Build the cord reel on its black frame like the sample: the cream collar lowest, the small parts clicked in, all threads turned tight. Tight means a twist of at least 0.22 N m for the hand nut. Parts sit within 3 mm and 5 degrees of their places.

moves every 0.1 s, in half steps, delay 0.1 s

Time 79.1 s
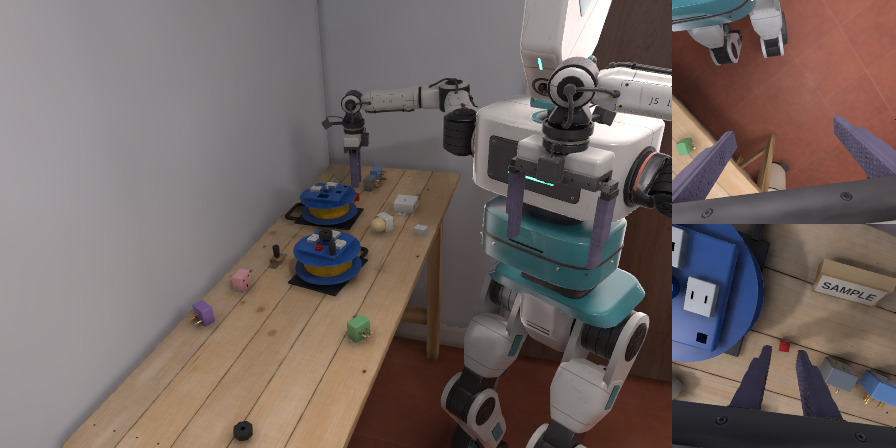C528 R502687661500600500517500599033e575615643 L580623443500600500567500425128e648568413

R498524500500494500500
R498544500500492500500
R496546502500494500500e494524500
R498538502500496500500
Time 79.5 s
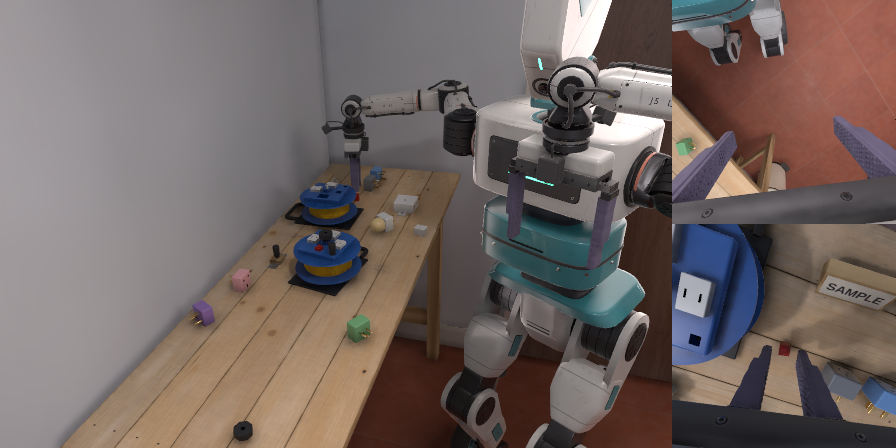C528 R502691661500600500514500599033e574617643 L580623443500600500567500425128e648568413

R500522500
hold
R500500500
hold
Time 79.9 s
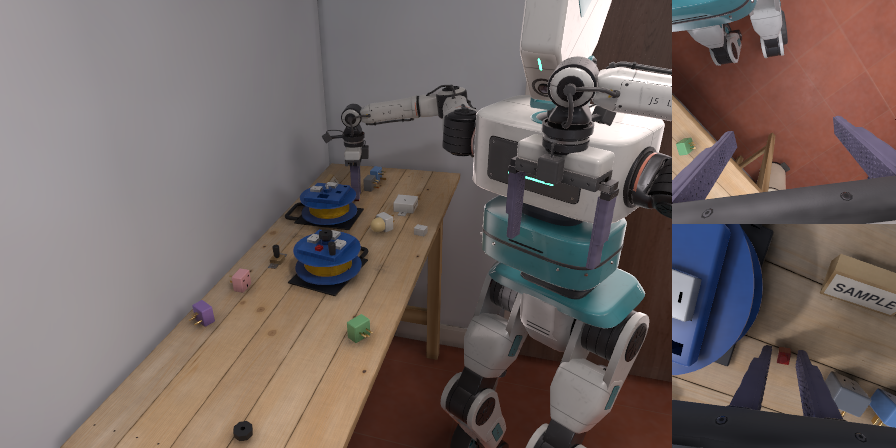C528 R502698661500600500511500599033e574620642 L580623443500600500567500425128e648568413

R500500500500500500467
hold
hold
hold
hold
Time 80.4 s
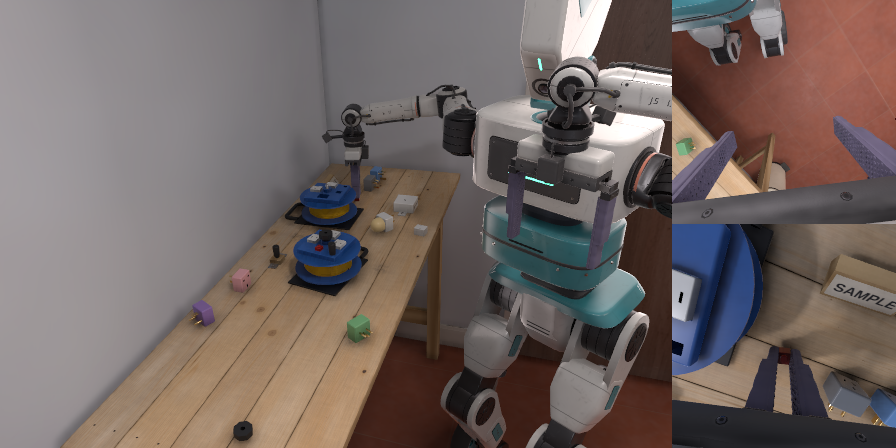C528 R502698661500600500511500599015e574620642 L580623443500600500566500425128e648568413

hold
R500496500
R500474500
R500448500
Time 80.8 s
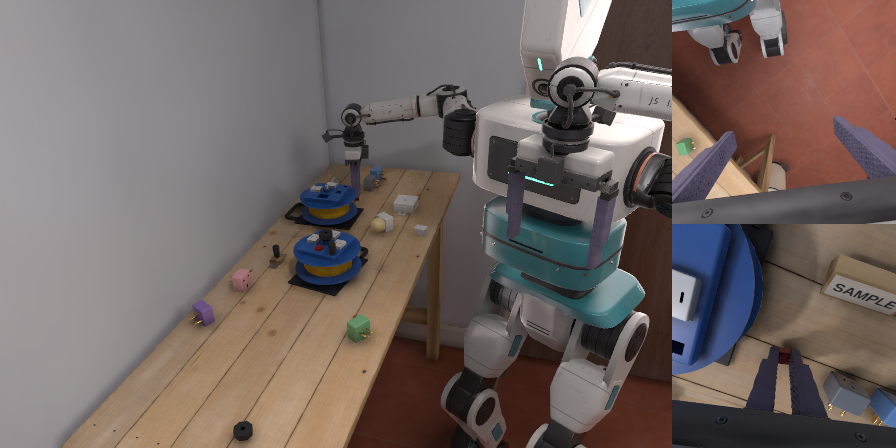C528 R502697661500600500511500599015e574620642 L580623443500600500566500425128e648568413

R500424498e502472502
R498408496e500470500 Le498502500
R497402488500502498500e494464500
R491406478500504498500e490466499
